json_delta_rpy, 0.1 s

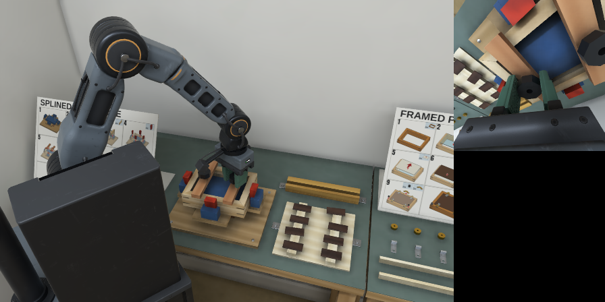R 8 -385 139, 0 0 -100, 97 23 0, 33. Base. Camera -705 49 882, 68 -40 -61, -53 -85 -4

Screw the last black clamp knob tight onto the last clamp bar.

{"arm": {"grip": 0.51}}
